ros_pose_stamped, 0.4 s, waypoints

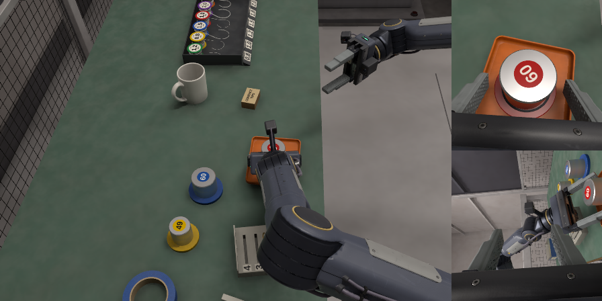R 623 -94 204, 12 99 -1, 0 -1 -100, 60. L 649 71 38, 51 -51 -69, -71 -71 0, 94. Camera 175 588 938, 50 -39 -78, -69 -72 -8
right_pose: {position: {x: 0.6232, y: -0.0942, z: 0.2044}, orientation: {x: -0.708, y: 0.041, z: -0.043, w: 0.704}}
right_gripper: {position: 0.0597}
left_pose: {position: {x: 0.6487, y: 0.0710, z: 0.0377}, orientation: {x: 0.850, y: -0.352, z: 0.361, w: 0.151}}
left_gripper: {position: 0.0944}

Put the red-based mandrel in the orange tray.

left_pose: {position: {x: 0.6248, y: 0.0954, z: 0.0982}, orientation: {x: 0.850, y: -0.352, z: 0.360, w: 0.151}}
left_gripper: {position: 0.1100}
